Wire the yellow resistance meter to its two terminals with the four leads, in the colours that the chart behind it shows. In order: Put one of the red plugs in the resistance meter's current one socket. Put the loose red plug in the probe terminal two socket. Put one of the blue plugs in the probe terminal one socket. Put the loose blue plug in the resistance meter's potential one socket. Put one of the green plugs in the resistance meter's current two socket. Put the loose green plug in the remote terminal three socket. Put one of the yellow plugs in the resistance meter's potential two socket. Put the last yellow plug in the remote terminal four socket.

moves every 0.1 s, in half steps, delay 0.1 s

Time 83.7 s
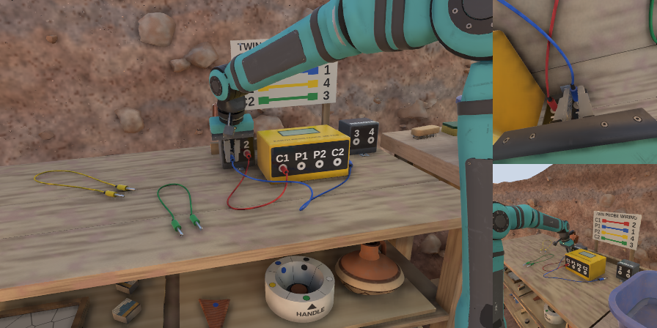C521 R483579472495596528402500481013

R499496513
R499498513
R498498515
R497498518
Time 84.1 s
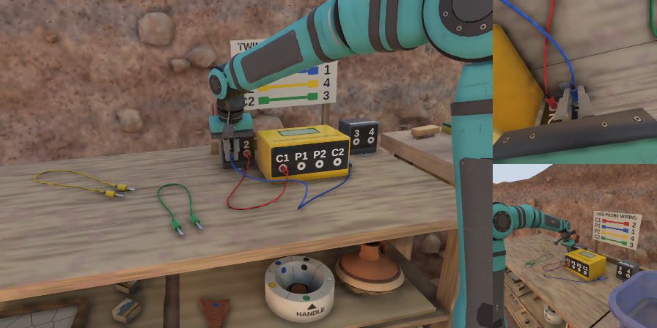C521 R483579474495596527402500481013

R499498517
R498498515
R499498513
hold
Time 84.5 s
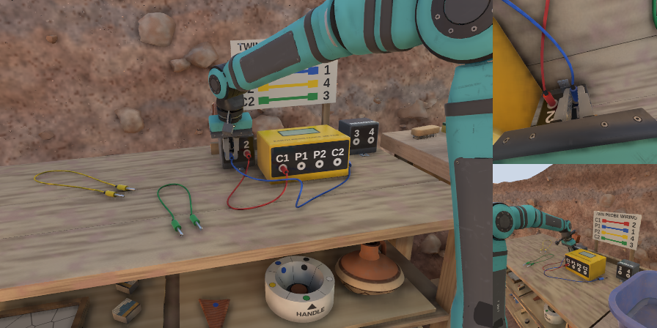C521 R482579476495596527402500481013

hold
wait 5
R501498502
R503498493
hold
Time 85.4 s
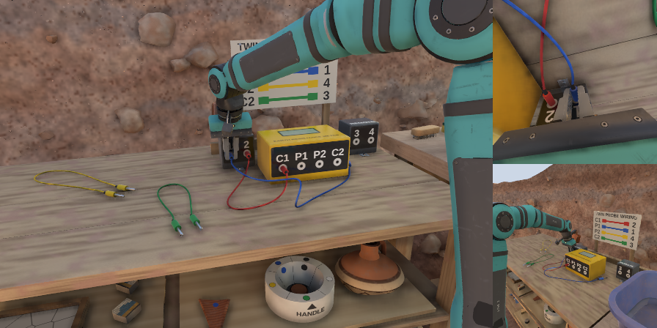C521 R482579476495596527402500481013

hold
hold
R502496496500500500510
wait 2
R502496496
hold
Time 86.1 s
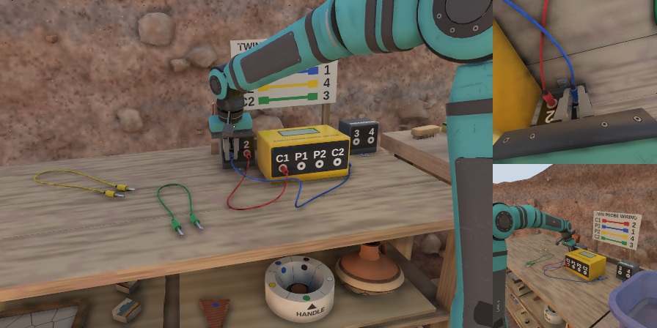C521 R482579476494596528402500481013

hold
hold
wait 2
R502490496
R505478492
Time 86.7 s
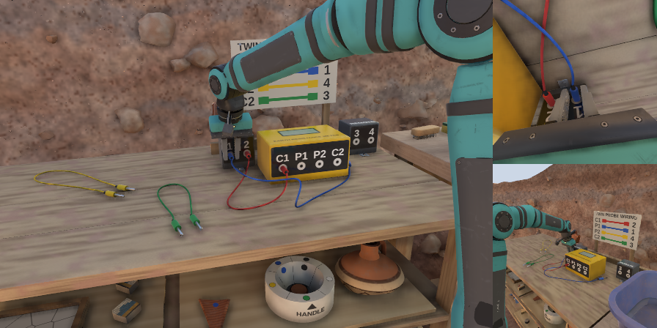C521 R483579476495596528402500481023

R510456486
R519434481
R534410479
R548396475498500501504
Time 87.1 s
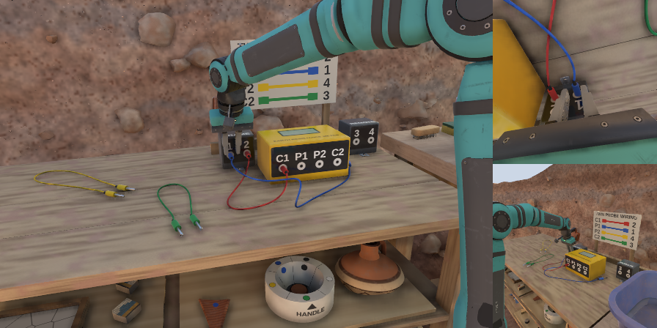C521 R484571474495596528402500481023

R567400472498502501500
R585418466498502501506
R608446461498502501500
R623470456498502501506
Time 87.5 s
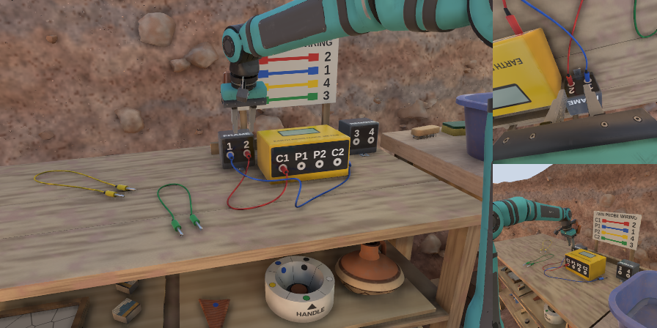C521 R497555469494596527402499482033

R635488451497502499500
R639496451497502499506
R641496450497502499500
R641498450498502501507
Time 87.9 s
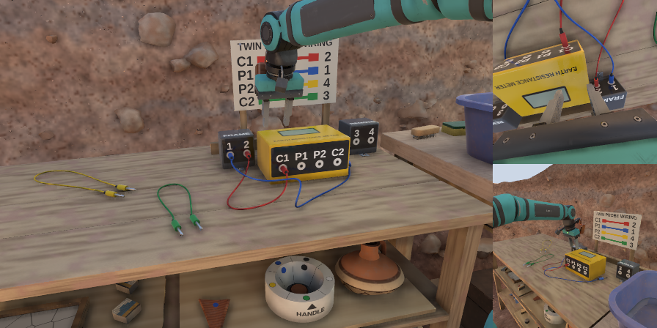C521 R517553462494596526402498482045

R638498449497502499500
R638498449497502499506
R639498451
R641498450497502499506
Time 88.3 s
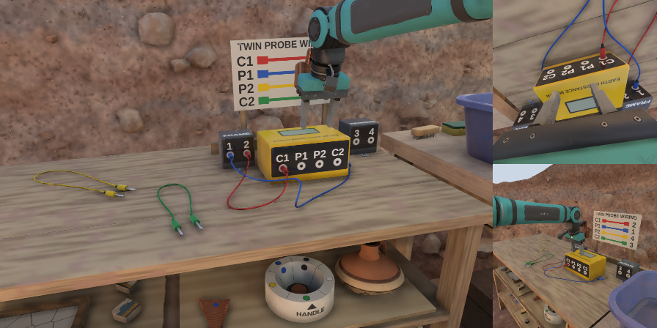C521 R545553452493597524401497483058

R639498451
R633498457497502499506
R616498477
R593498506497502499505
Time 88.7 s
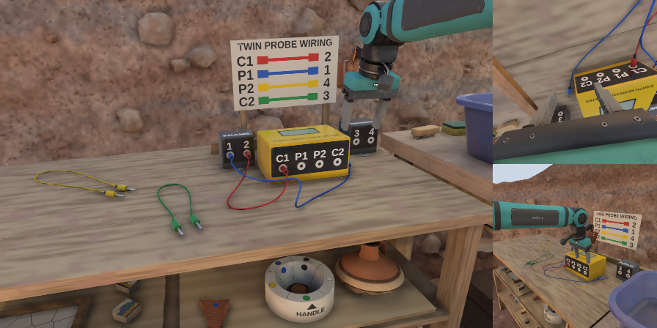C521 R569553443492597523401496484070

R557498549
R525500586497502499504
R499512612
R484526618497502499500
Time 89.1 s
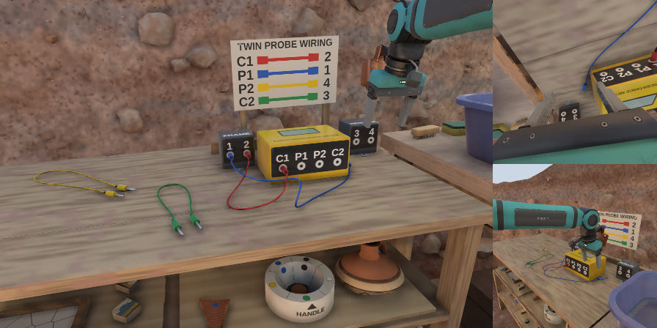C521 R579553453492597522401496485079

R481552609
R481574594498502501500
R487590574
R491590557
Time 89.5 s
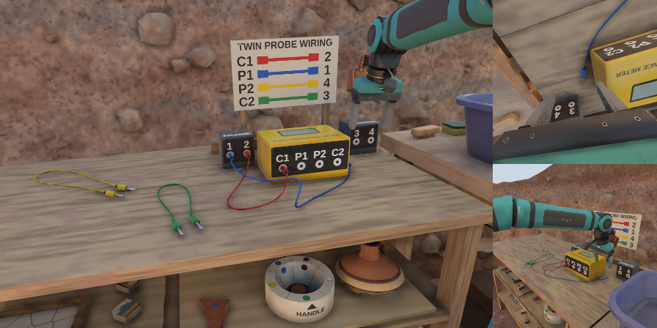C521 R576563472493598520401495486079

R494572539500502500500
R496548524
R497522511
hold
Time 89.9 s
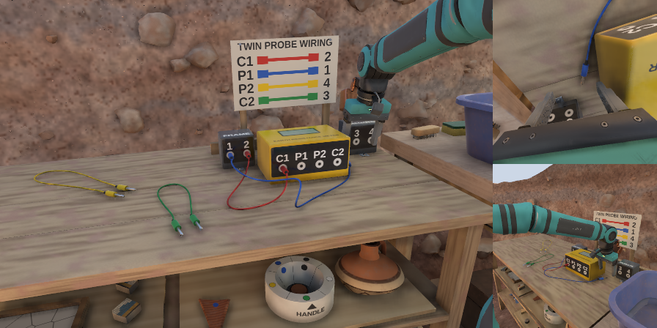C521 R574575479493598520401495487079

hold
hold
R499514498500498500500
R500530496500496500500
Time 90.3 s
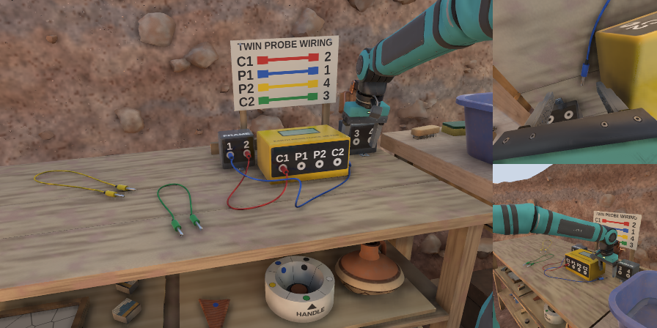C521 R574576479493598520401495487079

R500550496500494500500
R499556494500494500500
R498548497
R498534497
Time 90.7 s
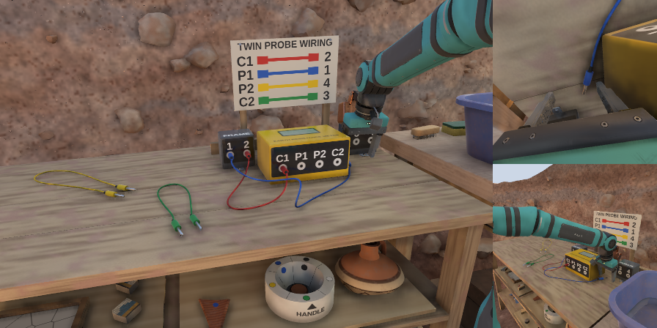C521 R574585479492598519401495484079

R499514498501498502500
R502506496500500500493
R508500495501506497500
R518500491501514494485
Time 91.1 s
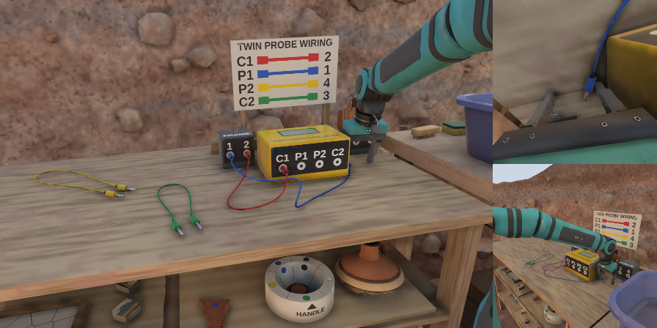C521 R574588479492598520401495484072

R525500487502522492500
R530500484500530493491
R531500481497540495500
R529498479496546498491
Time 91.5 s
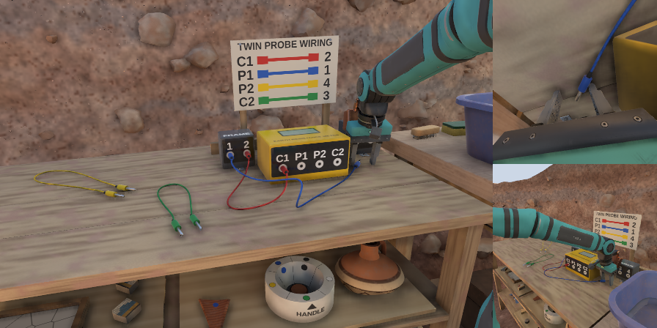C521 R579589476500598520400499501051

R523492481494542499500
R512484485496534500494
R500474493497520499500
R490470499
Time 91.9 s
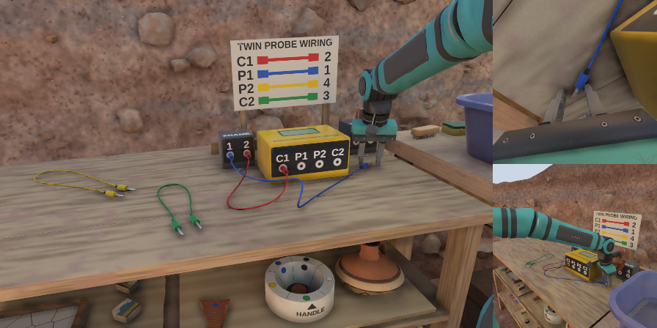C521 R582587474504598517403500524036

R491476501
R494486501500500500500
hold
hold
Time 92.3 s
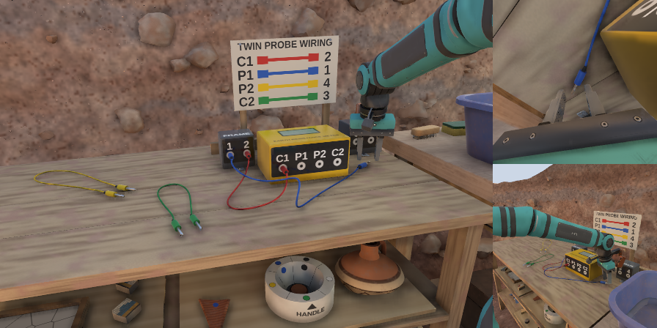C521 R580584474504598517403500525036

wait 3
R499498498
hold
hold
R497498495498510501500
R495496492494524501497
R487492487487546506500
R482490483482562509500
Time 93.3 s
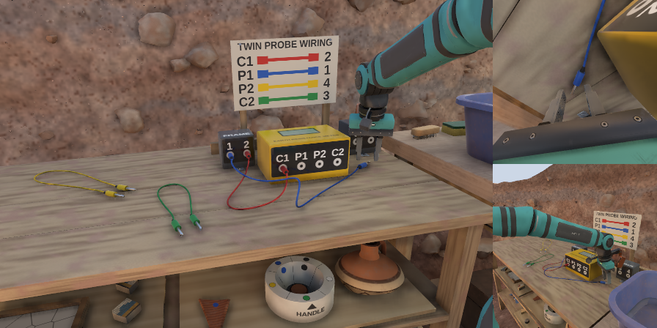C521 R580584474505599514406500533033

R479494482481572512500
R479502482484570512500
R484518486489552509500
R489530490493532507500
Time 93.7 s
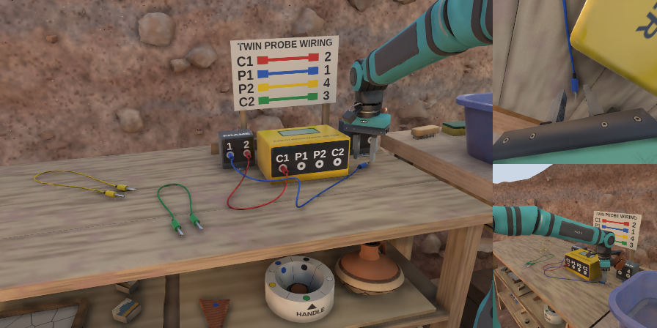C521 R576584471502600502427499569033

R497532495
R498524497
R501510497500500500500
R501502497500500500467
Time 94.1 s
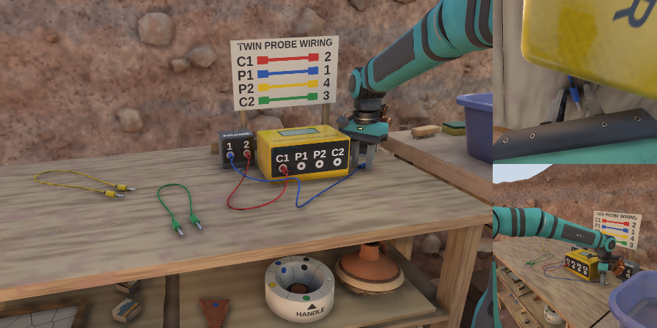C521 R575589470500600500434500575033

hold
hold
R500498500
hold
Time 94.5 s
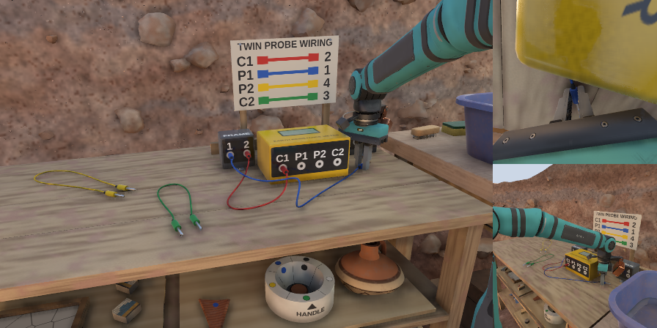C521 R575589470500600500434500575013

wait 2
R502488499
R504476500502498499500
R517452504502494499500
R532434510500490500500
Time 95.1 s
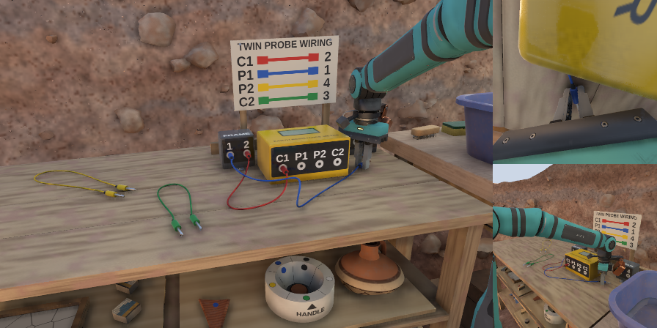C521 R576587470500600500434500575013

R559420522500484500500
R581420532500480500500
R605436540500476500500
R619456544500474500500
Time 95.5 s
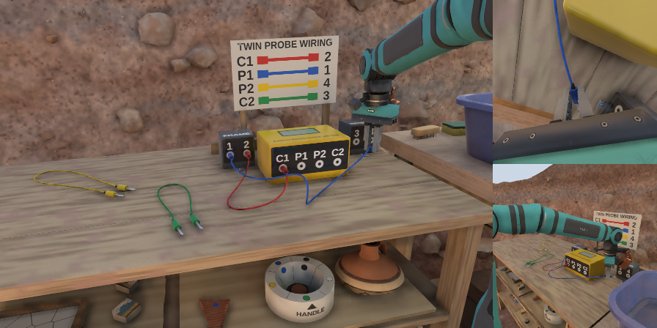C521 R586574475500600500426500568013

R624478543499472498500
R614490535501472497500
R580496507501472497500
R537498472502472499500
